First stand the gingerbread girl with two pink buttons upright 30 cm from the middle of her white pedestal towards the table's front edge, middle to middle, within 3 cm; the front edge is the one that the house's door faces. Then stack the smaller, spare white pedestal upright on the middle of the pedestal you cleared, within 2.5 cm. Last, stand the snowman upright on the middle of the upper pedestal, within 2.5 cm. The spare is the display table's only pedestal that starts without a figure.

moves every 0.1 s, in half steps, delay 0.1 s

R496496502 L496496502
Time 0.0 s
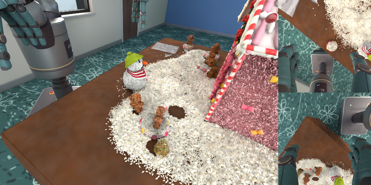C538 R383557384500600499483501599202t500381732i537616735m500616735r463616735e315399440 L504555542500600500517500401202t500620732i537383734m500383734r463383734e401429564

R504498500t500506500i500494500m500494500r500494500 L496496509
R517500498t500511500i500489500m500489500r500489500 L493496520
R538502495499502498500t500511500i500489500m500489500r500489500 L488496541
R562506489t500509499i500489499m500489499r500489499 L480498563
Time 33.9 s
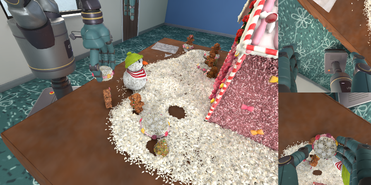C538 R460591403506600501510499600091t500437732i537558735m500556734r463557734e392417435 L482555618500600500516500401202t500620732i537383734m500383734r463383734e383417601

R580492426496508497500
R583494432496510497500
R588494436495510496500
R591494437495508496500
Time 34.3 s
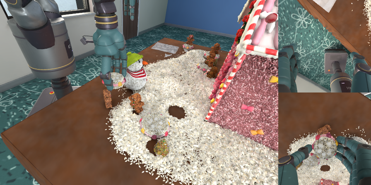C538 R478591387505600500516499599091t500437732i537558735m500556734r463557734e404427431 L482555618500600500516500401202t500620732i537383734m500383734r463383734e383417601

R593492440495508496500
R593494440495508496500m500495500r500495500
R592494438497508495500e560570490
R592494438497508495500
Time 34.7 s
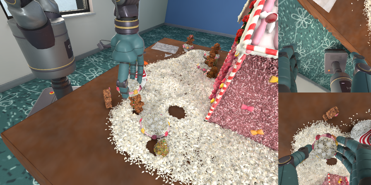C538 R498591374505600500522499598091t500437732i537558735m500556734r463556734e416441428 L482555618500600500516500401202t500620732i537383734m500383734r463383734e383417601

R593494440495508496500
R591500441495508496500
R587510443497508495500
R575536450
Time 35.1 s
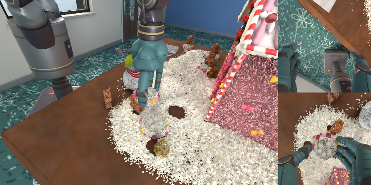C538 R517592360504600500528499596090t500437732i537557735m500555735r463556735e428463422 L482555618500600500516500401202t500620732i537383734m500383734r463383734e383417601

R563564461496504493500
R541582475
R521582488
R505562497
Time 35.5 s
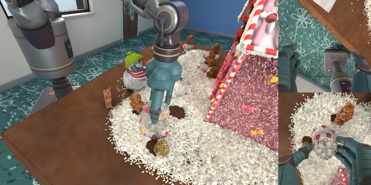C538 R526608354505600500530499595090t500437732i537557735m500555735r463556735e434486417 L482555618500600500516500401202t500620732i537383734m500383734r463383734e383417601

R501538502
R499512503
hold
hold
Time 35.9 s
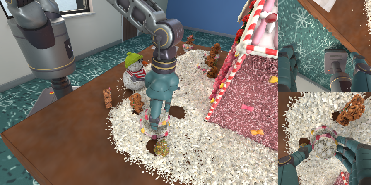C538 R526614354507600498530500595090t500437732i537557735m500555735r463556735e434487417 L482555618500600500516500401202t500620732i537383734m500383734r463383734e383417601

R496494502
hold
hold
hold
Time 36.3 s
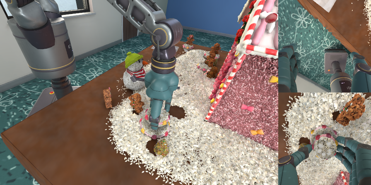C538 R526614354507600498530500595090t500437732i537557735m500555735r463556735e434487417 L482555618500600500517500401202t500620732i537383734m500383734r463383734e383417601

R495494503
hold
hold
R497492504
hold
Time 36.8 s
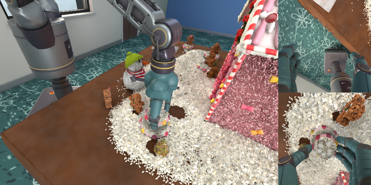C538 R526615354507600498530500595090t500437732i537557735m500555735r463556735e434486417 L482555618500600500517500401202t500620732i537383734m500383734r463383734e383417601

R496496502t500508499i500497499m500495499
R496504500
R496510502
R496508502
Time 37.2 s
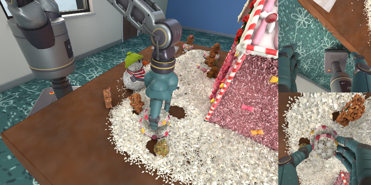C538 R526616354507600498530500595089t500437732i537557734m500555734r463556735e434487417 L482555618500600500516500401202t500620732i537383734m500383734r463383734e383417601

R496502502
R496498502
R496498502
hold
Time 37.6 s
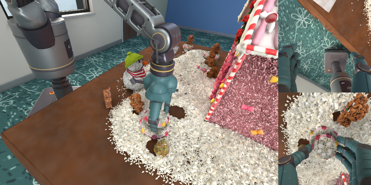C538 R526618354507600498530500595089t500437732i537556734m500555734r463556735e435488417 L482555618500600500516500401202t500620732i537383734m500383734r463383734e383417601

R496496502t500504500i500499501m500498500r500498500
R497496504t500501500i500499500m500499500r500499500
Rt500499500i500501500m500501500r500501500
Rt500498500i500502500m500502500r500502500
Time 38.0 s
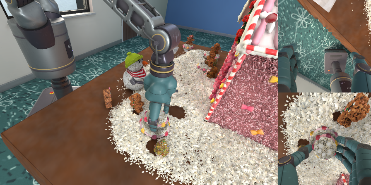C538 R526618354507600498530500595090t500437732i537557734m500555735r463556735e435488417 L482555618500600500516500401202t500620732i537383734m500383734r463383734e383417601

Rt500498500i500503500m500503500r500503500
Rt500497500i500503500m500503500r500503500
Rt500492500i500509500m500510500r500510500
Rt500487500i500514500m500515500r500515500
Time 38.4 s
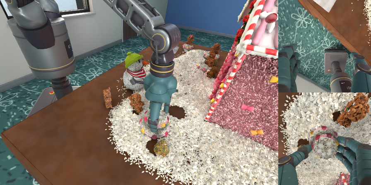C538 R526618355507600498530500595098t500433732i537561734m500560735r463560735e435488417 L482555618500600500516500401202t500620732i537383734m500383734r463383734e383417601

Rt500486500i500516500m500517500r500517500
Rt500491500
hold
hold
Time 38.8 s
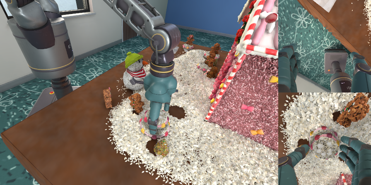C538 R526618355507600498530500595127t500421732i537576734m500576735r463577735e435488417 L482555618500600500516500401202t500620732i537383734m500383734r463383734e383417601

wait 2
R495482503
R495464503
R492432502
R489410504t500498500i500502500m500502500r500502500e492456514
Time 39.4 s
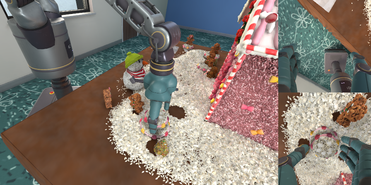C538 R526615355507600498530500595127t500421732i537576734m500576735r463577735e434485417 L482555618500600500516500401202t500620732i537383734m500383734r463383734e383417601

R480394509500498496500t500492500i500508500m500508500r500507500
R470396516500496491500t500491500i500509500m500509500r500508500
R458418519499496485500
R449448523498496480500i500503500
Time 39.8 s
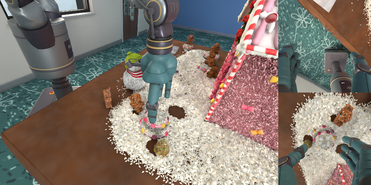C538 R522594357513599497528499596140t500415732i537584735m500583735r463583735e425458421 L482555618499600500516500401202t500620732i537383734m500383734r463383734e383417601

R445466528500496479500e438404504
R439476531499494478500e431414499
R432484535500494475500e418422483
R427492538501494477500r500501500
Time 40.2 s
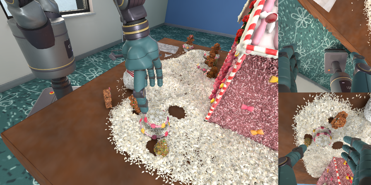C538 R513588362528596495525497597144t500413732i537585735m500585735r463584735e413441421 L482555618499600500517500401202t500620732i537383734m500383734r463383734e384417601

R441492530501494481500
R456494524501494486500
R465496519503494489500
R467496518503496489500
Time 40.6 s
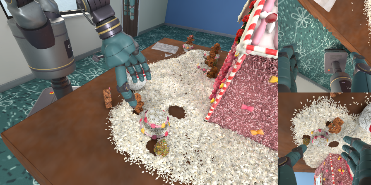C538 R500587369544590495520496598144t500412732i537585735m500585735r463585735e392429414 L482555618499600500517500401202t500620732i537383734m500383734r463383734e384417601

R465496519502496487500
R468496517502496487500
R474496514501496490500
R479496512502496492500
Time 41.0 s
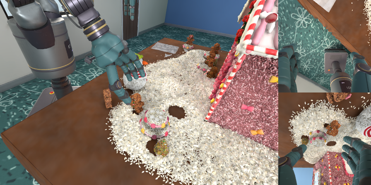C538 R494586372552586496517495598144t500412732i537585735m500585735r463585735e381427406 L482555618499600500516500401202t500620732i537383734m500383734r463383734e384417601

R483500514503496494500
R481498511502498492500
R480498513501498493500
R479498512501498493500
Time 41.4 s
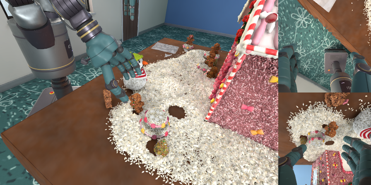C538 R490587374556583496516494599144t500412732i537585735m500585735r463585735e372428400 L482555618499600500516500401202t500620732i537383734m500383734r463383734e384418601

R482496512501496493500
R479500512501496493500
R479500512502498492500
R478500514501498490500
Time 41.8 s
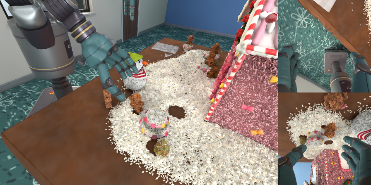C538 R487586377559580497514494599144t500412732i537585735m500585735r463585735e362432392 L482555618499600500516500401202t500620732i537383734m500383734r463383734e384418601

R476498515501496490500
R477498520500496488500
R475498521500496488500
R475500521500496488500e434552450
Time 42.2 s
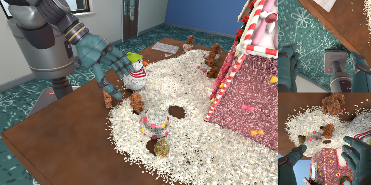C538 R483586380565576497512494599144t500412732i537585735m500585735r463585735e348439382 L482555618499600500516500401202t500620732i537383734m500383734r463383734e384418601

R477500520500496488500e438552454
R475502521502496487500e439554456
R472502524501496486500e436560458
R463504536500494479500e412586448
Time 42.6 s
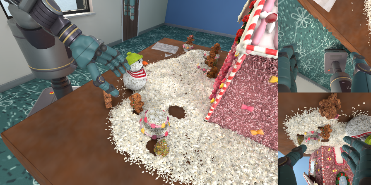C538 R478586383569572498510494599144t500412732i537585735m500585735r463585735e339445377 L482555618499600500516500401202t500620732i537383734m500383734r463383734e384418601

R452508554500492475500e390614441
R447508561500492470500e381636445
R452512570499492469500e387648452
R456514579500490466500e397660463
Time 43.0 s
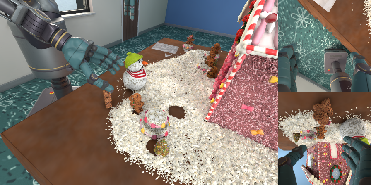C538 R470586392580560500505494600144t500412732i537585735m500585735r463585735e319463367 L482555618499600500517500401202t500620732i537383734m500383734r463383734e384418601

R465518585499490464500e417664470
R472522591499490464500e440666478
R481526599500488463500e458674486
R488528602500488463500e478670494 Le504502498
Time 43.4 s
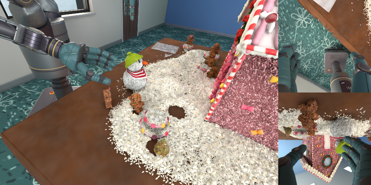C538 R463589410593536503497498600144t500412732i537585735m500585735r463585735e300502361 L482555618499600500516500401202t500620732i537383734m500383734r463383734e384418601

R493528604501490468500e519638492
R498526601500492475500e567592486
R507520579499492487500e589540483
R513512548500494496500e587502484
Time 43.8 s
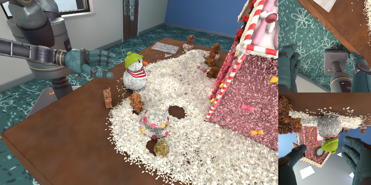C538 R462594428598516508492500600144t500412732i537585735m500585735r463585735e304523360 L482554618500600500517500401202t500620732i537383734m500383734r463383734e384418601

R510506522e562484489
R502500508e531482494
Re511490499
L496496502
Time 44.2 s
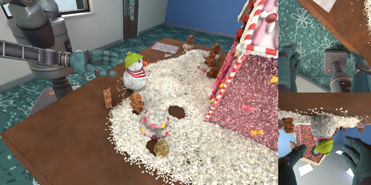C538 R464596435599513510490500600144t500412732i537585735m500585735r463585735e316523357 L482555618500600500516500401202t500620732i537383734m500383734r463383734e384417600

hold
R498496501500500500500
Rt500499500i500502500m500501500r500502500
Rt500493502i500517500m500507501r500517499
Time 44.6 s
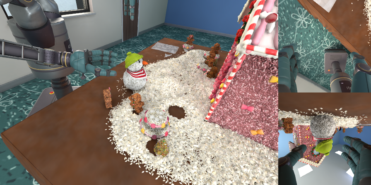C538 R464596435599514510490500599144t500412732i537585735m500585735r463585735e316523357 L482555618500600500517500401202t500620732i537383734m500383734r463383734e384418600

Rt500483503i500544493m500517502r500544493
Rt500477502i500559484m500526501r500562482
Rt500480500i500552480m500523499r500556477
Rt500484498i500534481m500515498r500534481
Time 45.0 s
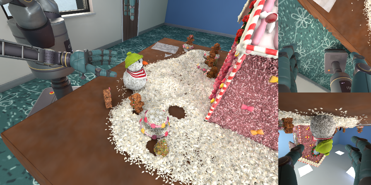C538 R464596435599514510490500599185t500394734i537635726m500607736r463637725e316523357 L482555618500600500517500401202t500620732i537383734m500383734r463383734e384418600

Rt500490498i500517488r500515489
Ri500512490r500509492
Rt500497499r500506495
R501496502t500505499m500496500
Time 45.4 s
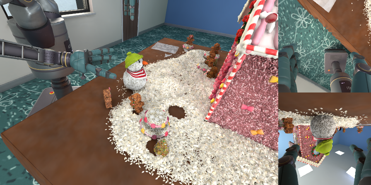C538 R464596435599514510490500599202t500381732i537661709m500616735r463661709e316523357 L482555618500600500516500401202t500620732i537383734m500383734r463383734e384418600

R512494500t500512500m500490500e533494498
R530492500t500512500m500488500e561478491
R553492501t500510500m500489500e587478493
R571494504t500507500m500489500e588492495
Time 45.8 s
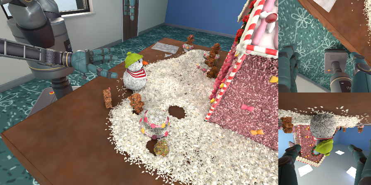C538 R469595435599514510490499599184t500393732i537664707m500605735r463664706e326520356 L482555618500600500517500401202t500620732i537383734m500383734r463383734e384417600

R581496506t500506500m500489500e587508500
R582502508t500505500m500489500e584516504 L495498503
R583504509t500506499m500489500e581518506
R581506510t500507499m500496500e578520510
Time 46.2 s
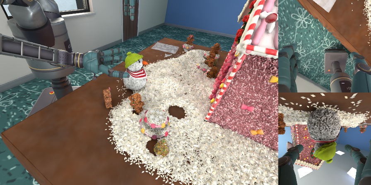C538 R487596435599513510490499599164t500400733i537664706m500592735r463664706e343522357 L482555618500600500516500401202t500620732i537383734m500383734r463383734e384417600

R576508511t500508499m500496500e572520511
R565506510498502501500t500508500m500493500e566516512
R545502507t500509500m500489500e549510510
R525498504t500509500m500489500
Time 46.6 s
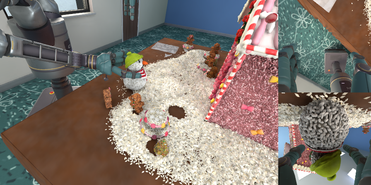C538 R502598437599513510490500599148t500408732i537664706m500585735r463664706e356526359 L482555618500600500516500401202t500620732i537383734m500383734r463383734e384417600

R508498502t500509500m500488500
Rt500508500m500488500
Rt500507500m500488500
Rt500508500m500488500
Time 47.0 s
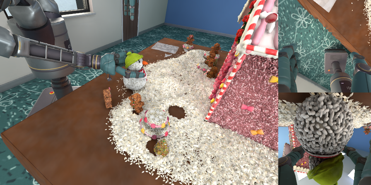C538 R505598438599514510490500600124t500418732i537664706m500570735r463664706e357526359 L482555618500600500517500401202t500620732i537383734m500383734r463383734e384417601

R498496501t500509500m500489500
Rt500510500m500495500
Rt500509500m500496500
Rt500509500
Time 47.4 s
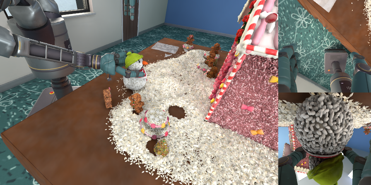C538 R505598437599514510490500600104t500427732i537664706m500560735r463664706e357526359 L482555618500600500517500401202t500620732i537383734m500383734r463383734e384417601

Rt500511500
Rt500503500i500498502m500493499r500498502
Ri500501500m500499500r500501500
Rt500503500
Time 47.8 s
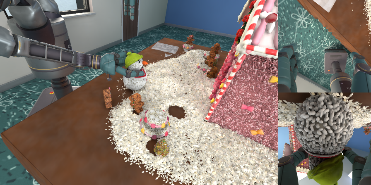C538 R505598437599514510490500600092t500436732i537663707m500556734r463664707e357526359 L482555618500600500516500401202t500620732i537383734m500383734r463383734e384417601

Rt500506499i500498501m500495499r500498502
Rt500501500i500498501m500499500r500498501
Rt500504500i500500499m500500501r500500499
Ri500502498m500503500r500503497
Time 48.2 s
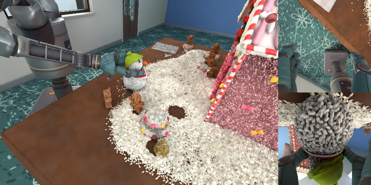C538 R505598437599514510490500600086t500439732i537662708m500553734r463662709e357526359 L482555618500600500516500401202t500620732i537383734m500383734r463383734e384417601

Ri500502499m500502500
Rt500502500r500506494
Rr500506495
hold
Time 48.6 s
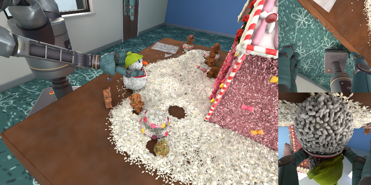C538 R505598437599514510490500600087t500441732i537665706m500556734r463660710e357526359 L482555618500600500516500401202t500620732i537383734m500383734r463383734e384417601

Rt500504500m500496500r500504496
Rt500505500m500495500
Rt500505500
Rt500505500m500495500
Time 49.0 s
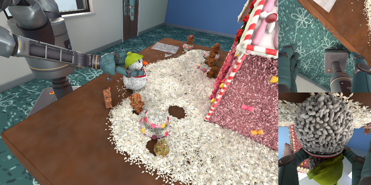C538 R505598437599514510490500600080t500444732i537664706m500553734r463659711e357526359 L482555618500600500516500401202t500620732i537383734m500383734r463383734e384417601

Rt500505500m500495500
Rt500505500m500495500
Rt500504499i500498502m500494499r500505496
Rt500511497i500493506m500483496r500501499
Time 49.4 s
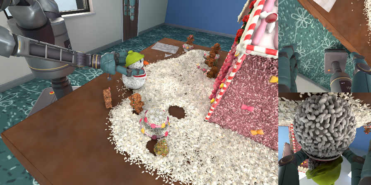C538 R505598437599514510490500600072t500448732i537664707m500548735r463658712e357526359 L482555618500600500516500401202t500620732i537383734m500383734r463383734e384417601

Rt500519496i500490508m500473493r500495504
Rt500518496i500490508m500474493r500489509
Rt500517497i500490508m500481495r500490508
Rt500514498i500490507m500487498r500490508
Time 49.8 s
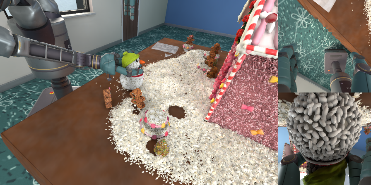C538 R505598437599514509490500600034t500463729i537654715m500525728r463654716e357526359 L482555618500600500516500401202t500620732i537383734m500383734r463383734e384417601

Rt500514498i500489507r500492506
Ri500489507m500487498r500493505
Rt500514497i500489507m500485497
Rt500515496i500489506m500483496
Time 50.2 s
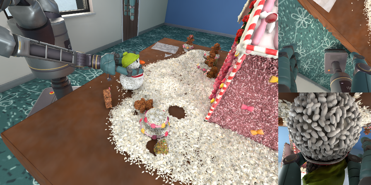C538 R505598437599514509490500600033t500464730i537641724m500526730r463644723e357526359 L482555618500600500516500401202t500620732i537383734m500383734r463383734e384417601

Ri500490505
Ri500493504
Ri500492503
hold
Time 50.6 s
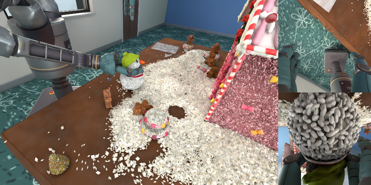C538 R505598437599514510490500600032t500464730i537630730m500525730r463643724e357526359 L482555618500600500516500401202t500620732i537383734m500383734r463383734e384417601

hold
hold
Rt500514497i500500501m500486497
Rt500511497m500490498
